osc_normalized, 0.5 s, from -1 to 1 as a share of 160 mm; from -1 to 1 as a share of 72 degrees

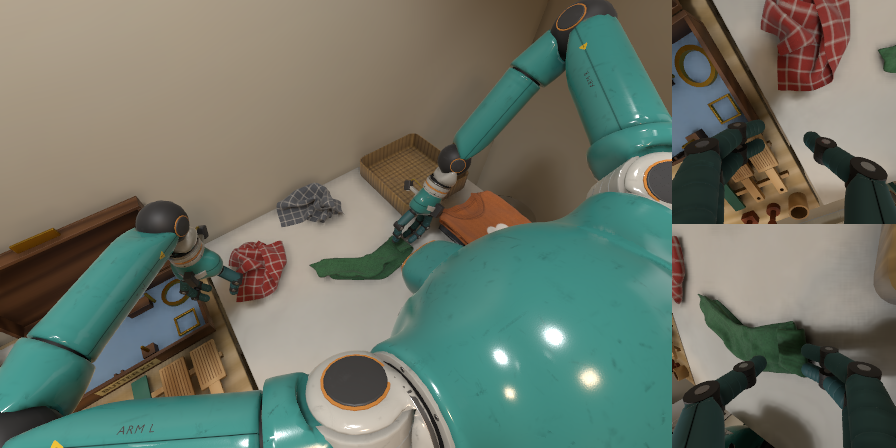R 347 -112 846, 0 53 -85, 1 -85 -53, 37, tips 0 -28 145, 12 27 146, -12 27 146. L 411 346 944, 0 0 -100, -48 -88 0, 42, tips 0 30 145, 12 -29 147, -12 -29 146. Base. Camera 1 254 1545, 55 -27 -79, -53 -85 -8

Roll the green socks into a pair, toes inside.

[0.003, -0.070, 0.294, -0.248, 0.002, -0.002, 0.41, 0.000, 0.000, 0.000, 0.000, 0.000, 0.000, 0.000, 0.000, 0.000, -0.078, -0.652, -0.219, -0.004, 0.005, 0.026, 0.34, 0.000, 0.000, 0.000, 0.000, 0.000, 0.000, 0.000, 0.000, 0.000, 0.000, 0.000, 0.000]
